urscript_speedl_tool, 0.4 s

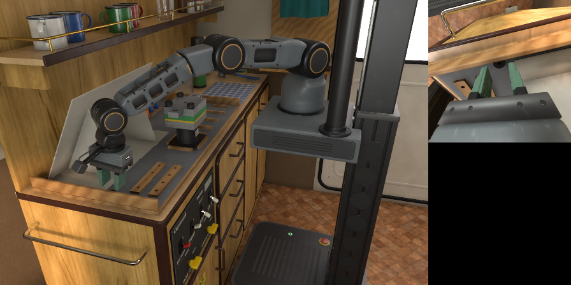R -280 481 773, -12 99 4, -94 -13 31, 34. Base. Camera 1341, -1 44 90, 100 2 0

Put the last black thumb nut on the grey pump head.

speedl(in_tool([0.000, -0.001, 0.069, 0.00, 0.00, 0.00]), a=5)
rq_move(162)
set_base([0.000, 0.000, 0.000])
